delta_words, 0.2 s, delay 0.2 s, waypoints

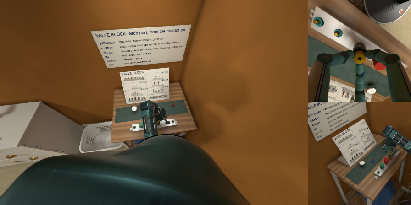R 28 736 314, 0 100 0, -98 0 -21, 27, tips 0 -23 152, 19 11 152, -18 11 152. Base. Head 20 57. Camera 844, 0 84 54, 100 0 0

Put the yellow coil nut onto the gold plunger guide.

R right 1 near 1 ccw 54 close 2t500501501i499499501m501500501 B500500500
